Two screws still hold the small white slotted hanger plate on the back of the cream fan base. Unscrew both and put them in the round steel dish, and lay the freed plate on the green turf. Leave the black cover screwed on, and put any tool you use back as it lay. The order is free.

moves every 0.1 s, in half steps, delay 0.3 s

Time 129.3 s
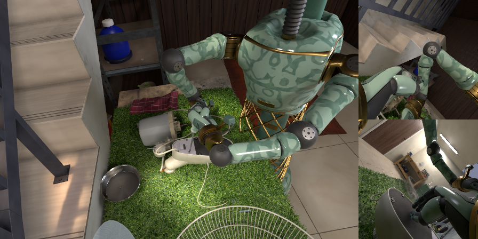C545 R518661378507586450541452423006t513531603i518550605m504550605e489586401 L511613380536510593593507463000t530443588i516469553m505468551e569612342

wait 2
L501498502
Rt498478503 L501496502
L503494501
L503494501501494502500
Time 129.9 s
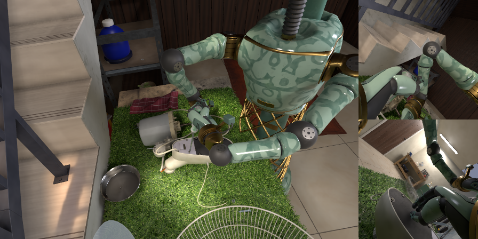C545 R518661378507586450541452423006t513531603i518550605m504550605e489586401 L511613381536511593593506463000t530443588i516469553m505468551e570612342

L499496503501490502500
Rt498479504 L499500503501490502500
L500502500503492501500
hold
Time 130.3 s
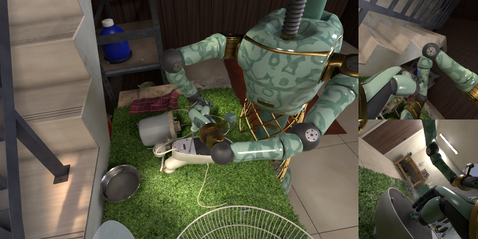C545 R518661378507586450541452423006t513531603i518550605m504550605e489586401 L511612381533511594594507466000t530443588i516469553m505468551e572613340

R498514501
Rt498478503 L500500500
R498512501t498477503
Rt497476503
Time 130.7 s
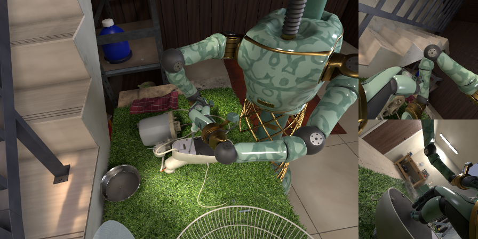C545 R518661379507586450541452423005t513533603i518550605m504550605e489586401 L511612381529510595595508470000t530443588i516469553m505468551e574614339

Rt497475503
hold
Rt497474502
L501502502
Rt497473502 L500504500
L498504501
R498512501t497474503 L499504503
Rt497475503
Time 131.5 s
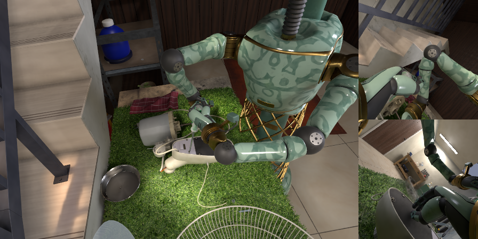C545 R518661378507586450542452423006t513532603i518550605m504550605e489586401 L511612380529509595595508470000t530443588i516469553m505468551e573614339

L500506500
Rt498476503
R496514501
Rt498477504
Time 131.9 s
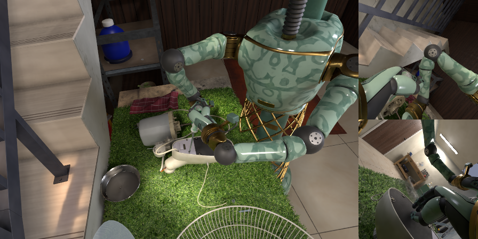C545 R519661378507586449542452423006t513531603i518550605m504550605e489586401 L511612381529510595595508470000t530443588i516469553m505469551e573614339

hold
Rt499477504 L498504501
L498500501
L498498501
L499498503
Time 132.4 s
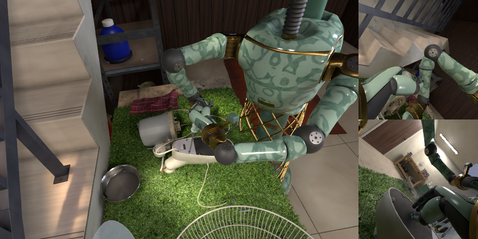C545 R519661379506586449542452423005t513532603i518550605m504550605e489586401 L511612381529510595595509470000t530443588i516469553m505469551e573614339

Rt498475503 L500498506
R498512501 L502500506
L501504502
Rt498474503 L500504500
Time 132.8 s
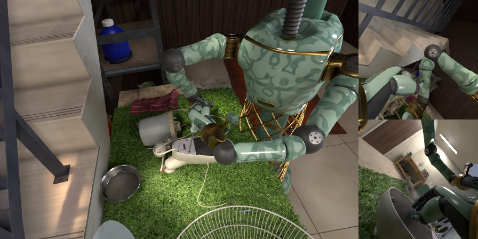C545 R518661378507586450541452423005t513533603i518550605m504550605e489586401 L511612381529510595595508470000t530443588i516469553m505468551e573614339

L500504500
L500506500
Rt498474503
hold
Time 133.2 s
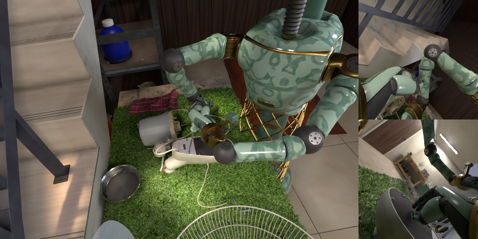C545 R518661378507586450542452423005t513532603i518550605m504550605e489586401 L511612381529510595595508470000t530443588i516469553m505469551e573614340

L498506501
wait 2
L498502501
Rt498473503 L500498500
hold
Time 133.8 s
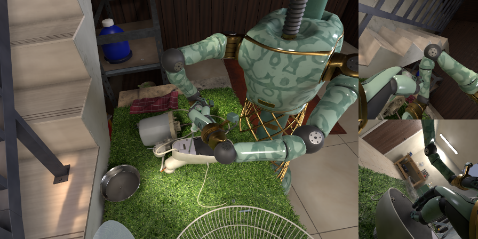C545 R519661378506586449542452423005t513532603i518550605m504550605e489586401 L511612381529510595595509470000t530443588i516469553m505468551e573614340

hold
hold
R498512501 L501502502
L501504502
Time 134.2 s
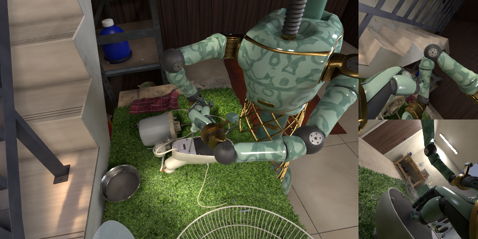C545 R518661378507586449541452423005t513532603i518550605m504550605e489586401 L511612381529510595595508470000t530443588i516469553m505468551e573614339

Rt497473502 L501504502
L501504502
Rt497473502 L498504501
L498504501
hold
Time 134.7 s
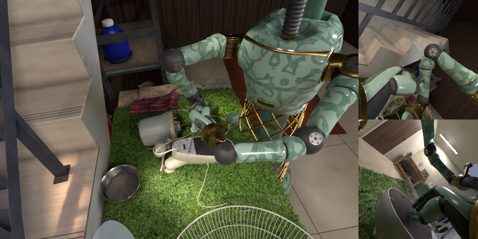C545 R519661378507586449541452423006t513531603i518550605m504550605e489586401 L511613381529510595595508470000t530443588i516469553m505468551e573614339

hold
Rt498475503 L499508503
L496512501502496499500
Rt498476503 L491512505504476500500
L479510508510452498500e559552482
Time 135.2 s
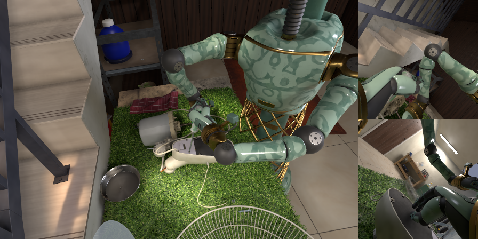C545 R519661378507586449542452423007t513531603i518550605m504550605e489586401 L511613381529510595595509470000t530443588i516469553m505469551e573614340

Rt499477503 L471510507516430498500e574564487
L463510504518416497500e571560496
R494514502 L467508498519424499500e549530494
Rt500478503 L476504494520446503500
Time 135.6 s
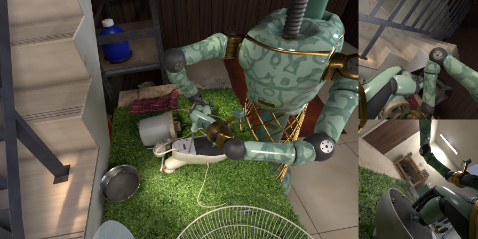C545 R519661378506586449542452423007t512531603i518550605m504550605e489586401 L507613383497506600599511503000t530443588i516469553m505469551e584622336

Rt501478504 L480502497518458502500
R494514500t501479504 L481506496515460501500
L485506489515458501500
L480504486518440502500
